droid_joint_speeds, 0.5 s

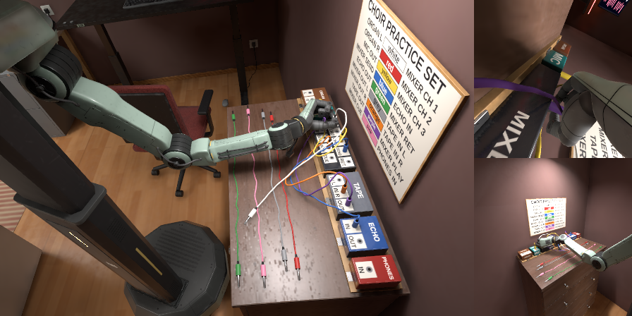R joints 69 30 72 63 -45 -143, 491 -687 79, 40 -89 -23, 92 40 2, 0, tips 20 45 128, 25 69 131, 8 54 76, -13 51 67. Torso joints 682. Base. Camera -319 -712 797, 57 32 -76, 36 -92 -12

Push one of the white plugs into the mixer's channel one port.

[0.00, -0.01, 0.08, -0.05, -0.03, 0.08, 0.88, -0.004, -0.052, 0.022, -0.009, 0.051, 0.020, 0.000, -0.001, 0.022, 0.000, -0.006, 0.020, 0.001, 0.000, 0.000, 0.000]
